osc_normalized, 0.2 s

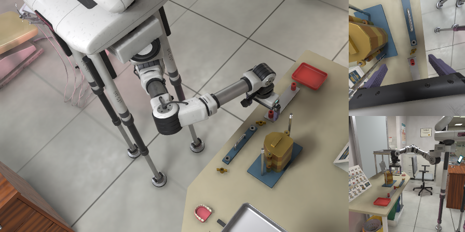R 651 203 978, 0 0 -100, -99 -12 0, 110. Base. Camera 1197 -423 2298, -50 23 -84, 65 74 -18

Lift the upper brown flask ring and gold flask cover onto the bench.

[0.222, -0.163, 0.127, 0.000, 0.000, 0.000, -1.00, 0.000, 0.000, 0.000]
